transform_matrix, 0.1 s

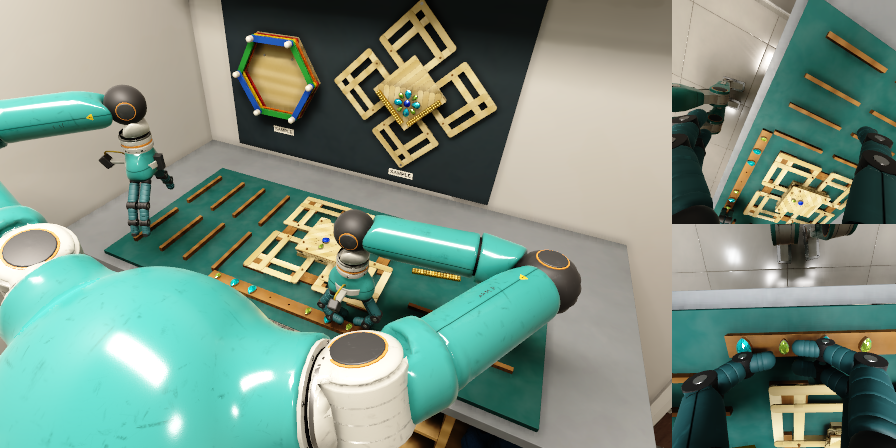R 364 -129 842, -1 -1 -100, 5 100 -1, 15, tips 0 -17 129, 12 16 131, -12 15 131. L 392 337 982, 1 0 -100, 94 33 1, 126, tips 0 88 138, 12 -86 139, -12 -87 139. Base. Camera -162 -289 1507, 75 28 -60, 36 -93 2
right matrix: -0.999 0.053 -0.011 0.364 0.053 0.999 -0.006 -0.129 0.011 -0.007 -1.000 0.842; gripper: 0.015; thumb: 0.000 -0.017 0.129; index: 0.012 0.016 0.131; middle: -0.012 0.015 0.131
left matrix: -0.334 0.942 0.013 0.392 0.943 0.334 0.005 0.337 0.000 0.013 -1.000 0.982; gripper: 0.126; thumb: 0.000 0.088 0.138; index: 0.012 -0.086 0.139; middle: -0.012 -0.087 0.139
base: 0.000 0.000 0.000

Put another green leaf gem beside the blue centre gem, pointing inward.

right matrix: -0.999 0.053 -0.011 0.362 0.053 0.999 -0.006 -0.130 0.011 -0.007 -1.000 0.833; middle: -0.012 0.014 0.131
left matrix: -0.334 0.942 0.012 0.392 0.943 0.334 0.005 0.337 0.000 0.013 -1.000 0.982
